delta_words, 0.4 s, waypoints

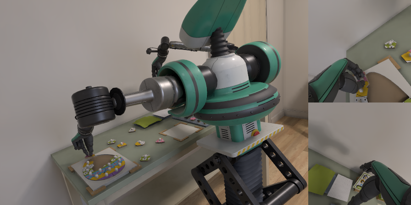R -10 231 1333, 0 100 0, -51 0 86, 96, tips 15 -12 123, 21 106 124, 4 106 125, -13 107 122, -28 104 102. L -381 449 888, 0 100 0, 73 0 -69, 6, tips 15 -36 124, 24 -56 125, 7 -57 125, -10 -41 61, -22 -40 55. Base. Camera 1354, -5 28 96, 99 17 0

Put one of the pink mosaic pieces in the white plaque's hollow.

R left 1 down 1 away 1 tipaway 0 L down 10 tipright 1 close 6t500497499i499502500m500502499r500500500l500500500 B500500500
